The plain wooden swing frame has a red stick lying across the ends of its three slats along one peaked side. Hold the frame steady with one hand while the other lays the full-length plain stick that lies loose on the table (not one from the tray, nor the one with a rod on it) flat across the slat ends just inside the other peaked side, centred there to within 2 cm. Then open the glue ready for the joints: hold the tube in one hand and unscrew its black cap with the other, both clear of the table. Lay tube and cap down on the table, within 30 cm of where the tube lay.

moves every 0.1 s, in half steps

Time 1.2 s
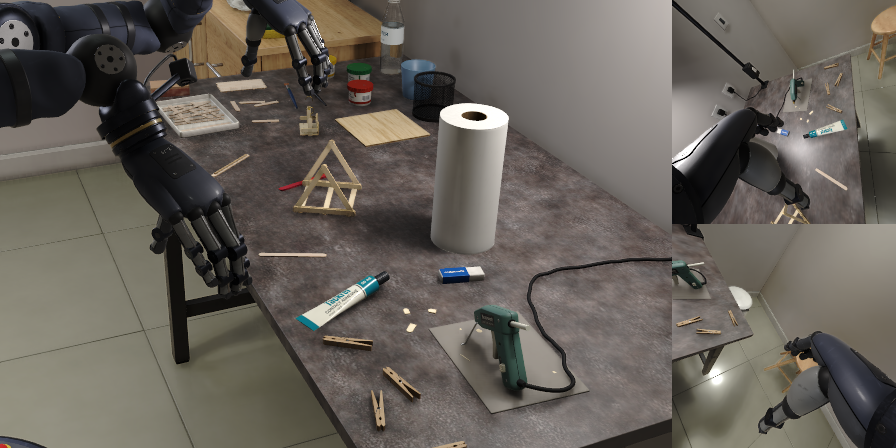C529 R466629465500600500583500444096t515488623i521606624m504606625r487607622l472604602e377582435 L481617573500600500418500557096t515512623i521394624m504394625r487393622l472396602e430619640

hold
Lm500502500
Li498500500m500519499r500511501l500502501
Li496500500m500544485r500542494l502524507
Li495500500m501556462r502564467l506554496
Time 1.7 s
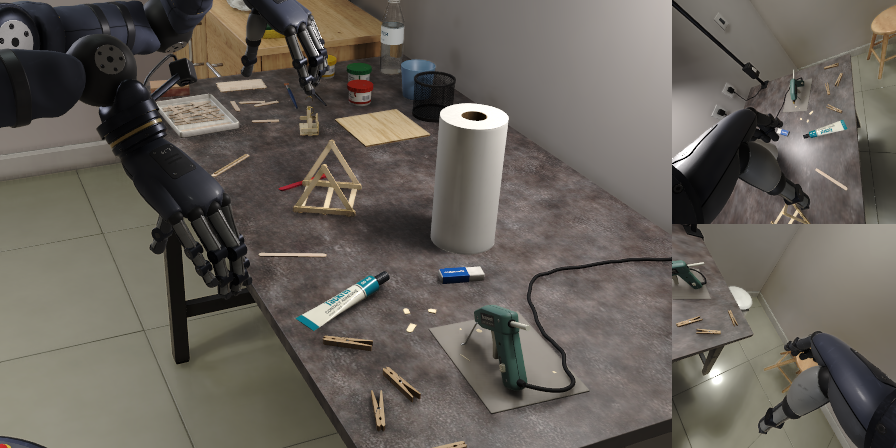C529 R466629465500600500583500444096t515488623i521606624m504606625r487607622l472604602e377582435 L481617573500600500418500557087t515512623i518395624m504426618r487420621l473409608e430619640

Lm502543456r503553448l507562468
Li498500500m502519467r502525453l504539454
Ll501513464
Lm501501493r500500492l501500485
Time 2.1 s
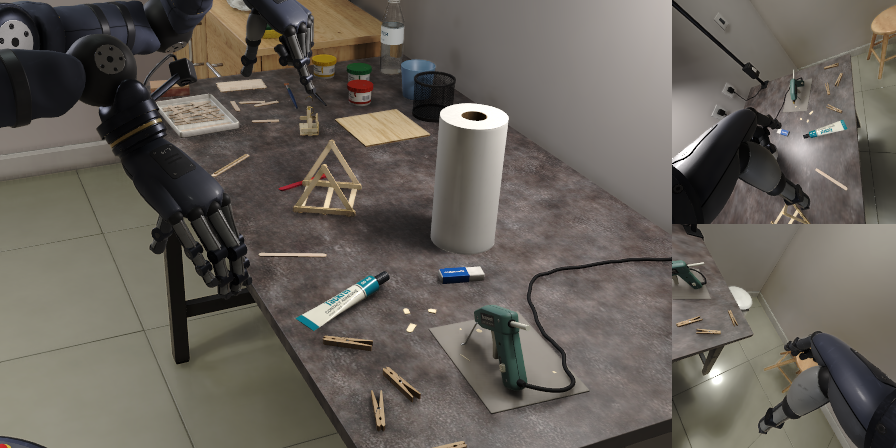C529 R466629465500600500583500444096t515488623i521606624m504606625r487607622l472604602e377582435 L481617573500600500418500557072t515512623i516395624m506456578r490460569l478461564e430619640

R500500500 Lm500500496r500500497l501500497
Ll501500498
Ri501500500r500489501l500498501
Ri502500500m501500500r500458494l502476507 Ll500500498
Rm502500500r502436467l506446496 Ll500500498
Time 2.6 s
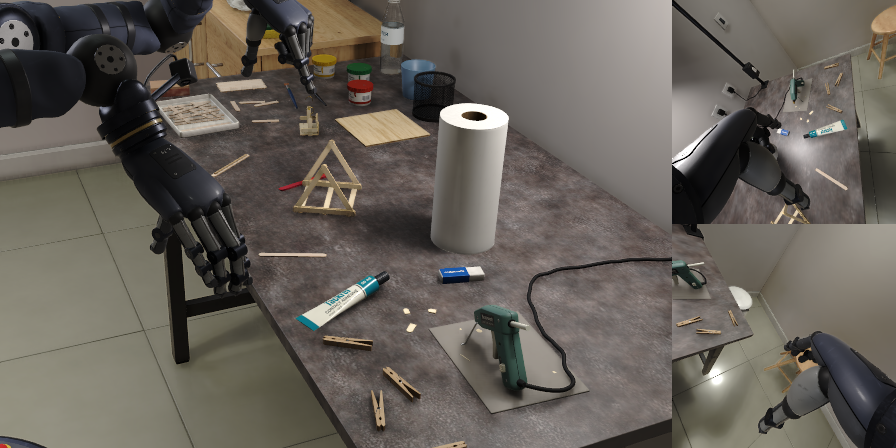C529 R466629465500600500583500444096t515488623i522605624m504606625r487592623l472599605e377582435 L482617573500600500418500557072t515512623i516395624m506456575r490460566l479461562e430619640

Rm502500500r503447447l507438468
Ri501500500r502475452l504461454
Rl502487462
Rl500501484
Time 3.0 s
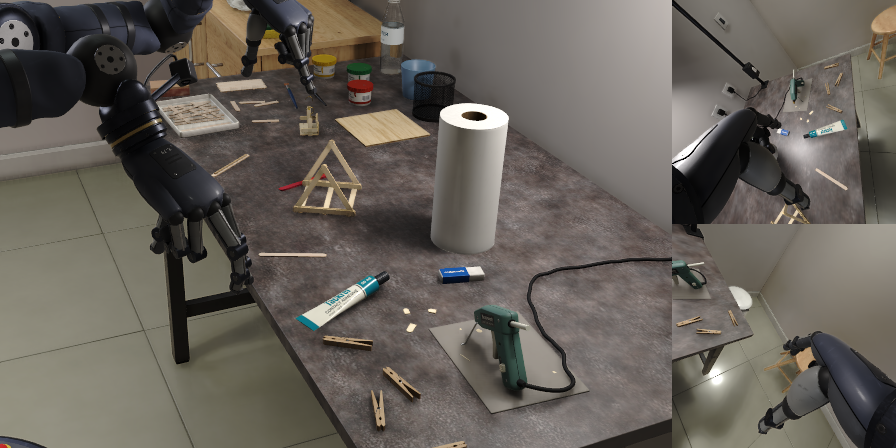C529 R466629465500600500583500444096t515488623i524605624m506606625r490540568l478539566e377582435 L482617573500600500418500557072t515512623i516395624m506456575r490460566l478461560e430619640

Rl501500495
R500504500r500500499 L499502499
R500514500l501500498e500514500 L499514499e500514500
R499528499e500528500 L500528500e500528500
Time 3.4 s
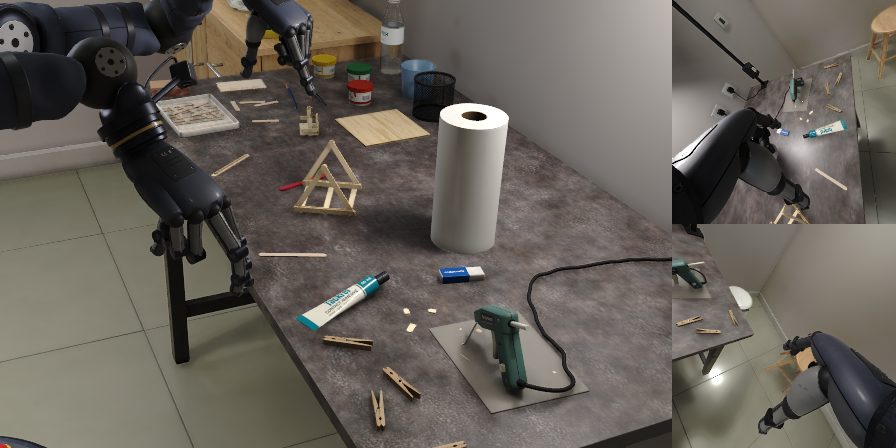C529 R466631465500600500583500444096t515488623i524605624m506606625r490540567l479539561e377583435 L481618573500600500418500557072t515512623i516395624m506456575r490460566l478461560e430620640

R500540500l500500499e499540499 L500540500e500540500
R500548500e501544499 L500548500e500550497
R500546500e500542500 L500546500e500548497
R500542500e500540500 L500542500e500542500
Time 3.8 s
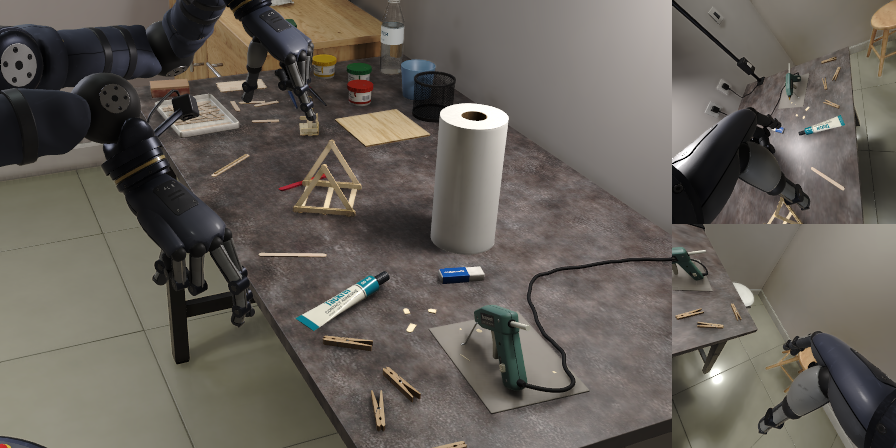C529 R466641465500600500583500444096t515488623i524605624m506606625r490540566l478539560e377592434 L482628573500600500418500557072t515512623i516395624m506456575r490460566l478461560e430630640

R500540500e500540500 L500540500e500540500
R499536501e500538500 L499536499e500538500
R499536499e500538500 L499536499e500538500
R499538499e500538500 L499538501e500538500
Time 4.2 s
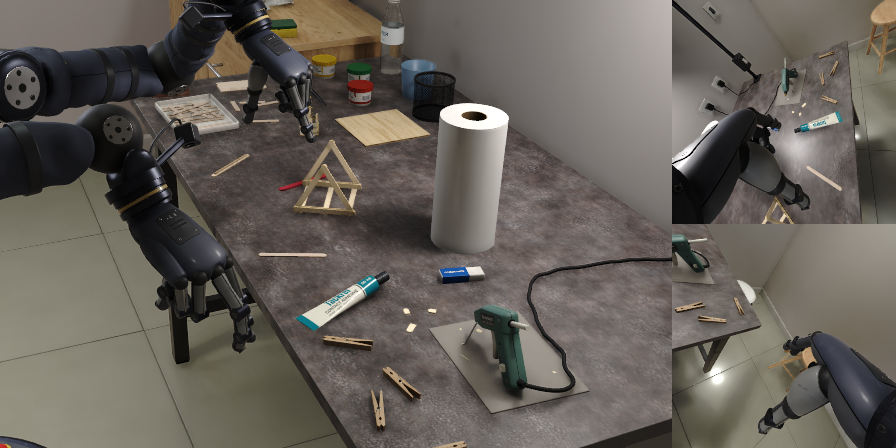C529 R466649465500600500583500444096t515488623i524605624m506606625r490540566l478539560e377601434 L481637573500600500418500557072t515512623i516395624m506456575r490460566l478461560e430639640

R500538500e500540500 L500538500e499538501
R500538500e500538500 L500538500e500538500
R500538500e500538500 L500538500e500538500
R500536500e500538500 L500536500e500538500
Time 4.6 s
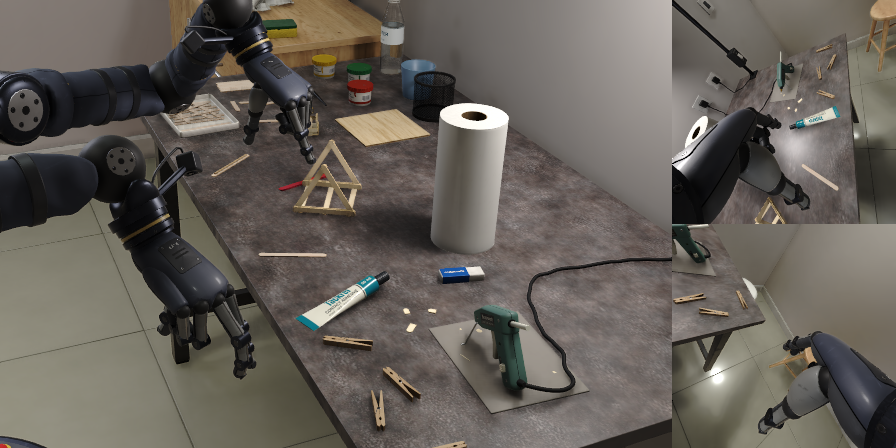C529 R466658465500600500583500444096t515488623i524605624m506606625r490540566l478539560e377609434 L482645573500600500418500557072t515512623i516395624m506456575r490460566l478461560e430648640

R500534500e500536500 L499534499e500534500
R500528500e499532501 L499528499e500528503
R500516500e499524501 L500516500e500514503
Le500504503
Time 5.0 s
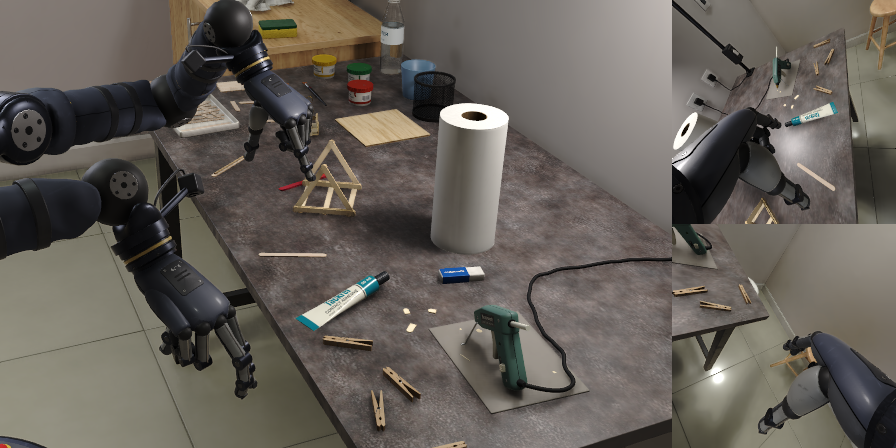C529 R466664465500600500583500444096t515488623i524605624m506606625r490540566l478539560e377616435 L482651573500600500418500557072t515512623i516395624m506456575r490460566l478461560e430653640

hold
R497502500
L500502500
hold
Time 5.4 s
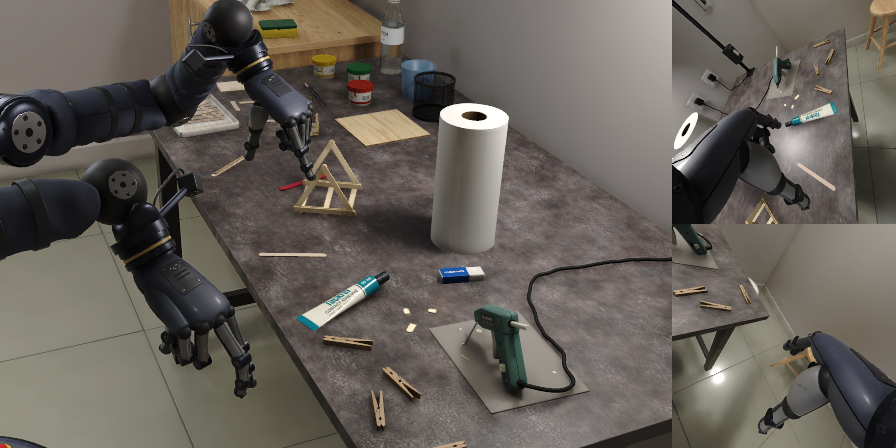C529 R466664465500600500583500444096t515488623i524605624m506606625r490540566l478539560e377616434 L482651573500600500418500557072t515512623i516395624m506456575r490460566l478461560e430653640

R499500501504504501500t500508501i500489501m500492500 L500506500501504496500t500492501i499508501
R497498509511510502500t500512501i500485501m500488500 L503514503502510489500t500488501i499511501
R496498519523520505500t500512501i500486500m500488500 L506530505505518477500t500488501i500512501
R492500529534532507500t500512500i500489500m500488500 L509548508509528464500t500490498i500513492
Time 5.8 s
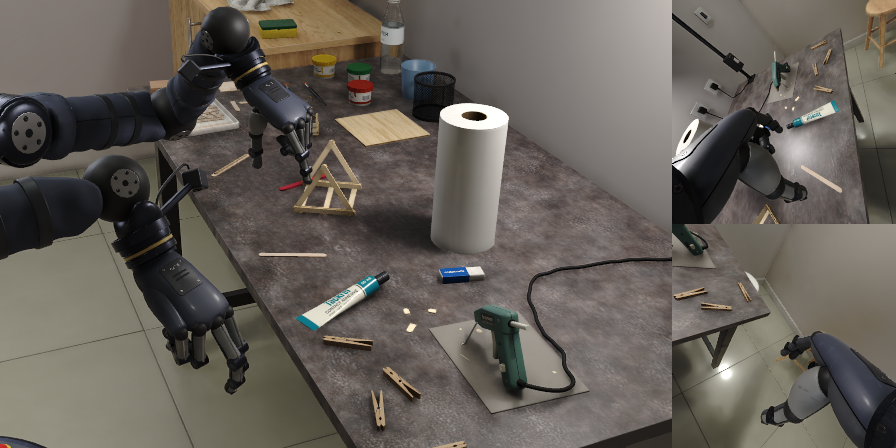C529 R465663468498600509578507437080t515499624i524591625m506596625r490540566l478539560e377617435 L483655573509600501422506563056t515501624i515405625m506456575r490460566l478461560e429662638

R490500534543540510500t500513500i500488500m500488500 L512560511513538457500t500489492i500513487
R488500539549544513500t500513500i500487500m500488500 L515566514513542454500t500487484i501513483
R487500540550544511500t500512500i500488500m500488500 L516566515512542467500t500489485i501510489
R487500540550544511500t500511500i500488500m500488500 L519562515511544486500t501489489i502510495
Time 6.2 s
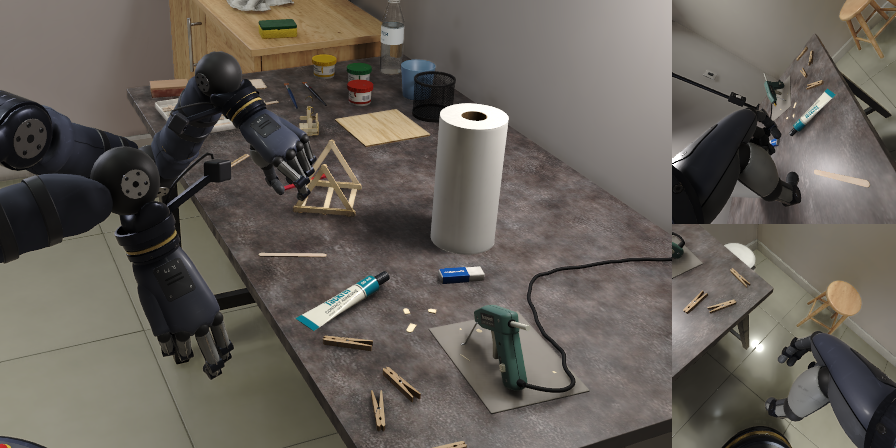C529 R463663477499590544553537424051t515513624i524577625m506581625r490540566l478539560e379621436 L487668576539592502449520583032t516486611i516423609m506456575r490460566l478461560e419686632

R486500539550544511500t500510500i500495500m500488500 L523558513510548510500t501488495i501510499
R484502540550546514500t500509500i500495500m500495500 L526554513509548531500i501505500
R486502541550546514500t500502500m500495500 L526550511510546542500t500497500i500505500
R484502543550544511500t500503500 L526546511511544544500t500501500
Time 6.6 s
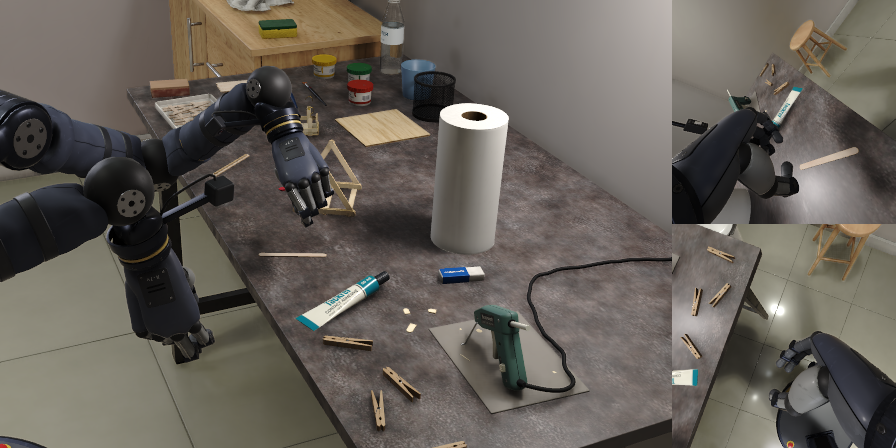C529 R460662488512568572522569431032t515523624i524569625m506571625r490540566l478539560e378628432 L492681579521598497479508598017t517475606i517431608m506456575r490460566l478461560e423680634

R483504542550544511500t500503499i500498499m500497499 L520538511510536536500t500501500i500502500
R482504543550544511500t501512497i499494498m500494498r500501498l501500498 L513526509506524525500t501498500
R482502546550546511500t500502500i500499500m500498500r500501500l501500500 L509516505503514514500t501496500
R483502547550546511500t501507499i500497500m500496499r500501498l500500498 L503506503500506506500t500497499i500504498m500500499r500500499l500500499
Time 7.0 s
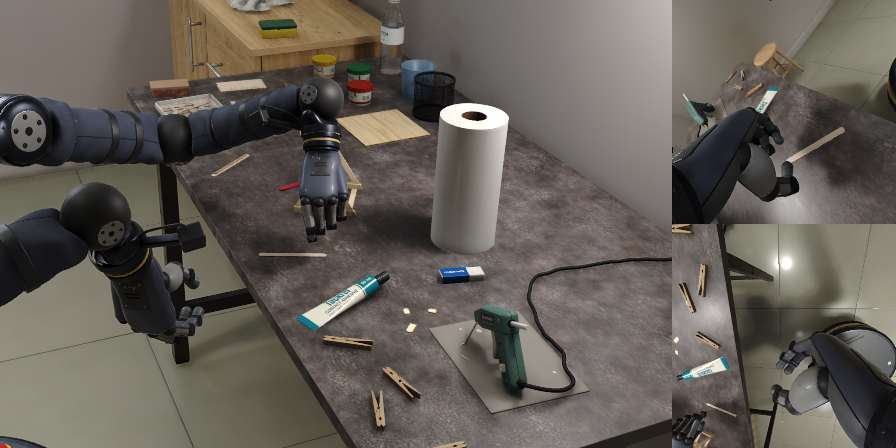C529 R457662498535540585496591459020t516530623i523565624m506566624r490540565l479539559e375637427 L494687581500600500499500600015t517475607i517433608m506456575r490460566l478461560e431669634

R483502547551544513500t499495501i501503501m500503501r500500501l500500501 Lt500498500i500501500
R482502549551544513500t500496501 Lt500498499i501503499
R482502549550544511500e480536484 Lt500500501i500498501
R483502547547542511500e483528486 Lm500500501r500500501l501500500
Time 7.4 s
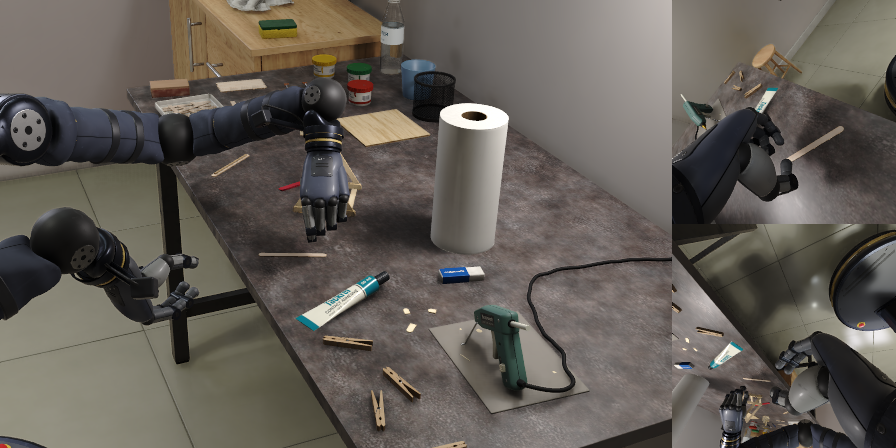C529 R455661508561512578480598500027t515526624i524567625m506568625r490540566l479539560e370646423 L494687581500600500500500600012t517472606i518435607m506456574r490460565l478461559e431669633

R486502539538536509500t500499500
R491502527527524506500
R493500516517514505500
R496500507
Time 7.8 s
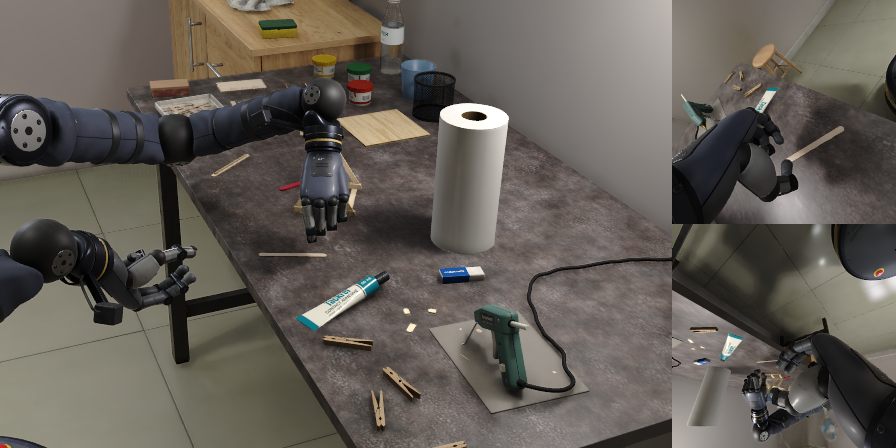C529 R453661514576500566478594525028t515525624i524568625m506568625r490540566l479539560e369649422 L494687581500600500500500600013t517473607i518433608m506456575r490460566l479461560e432669633

hold
hold
L499506499
L497514497
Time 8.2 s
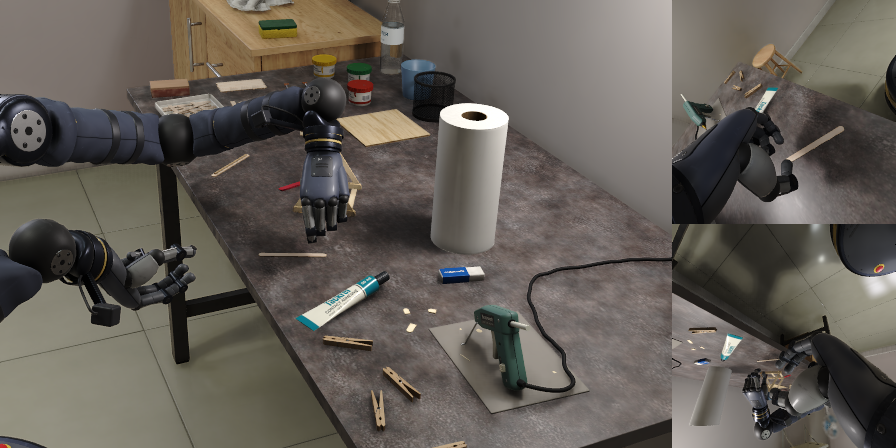C529 R453661515576500565478594526028t515525624i524568625m506568625r490540566l479539560e369650422 L494688581500600500500500600013t517473607i518433608m506456575r490460566l479461560e431670633

L498522496
L498528496
L496530496
L497528497
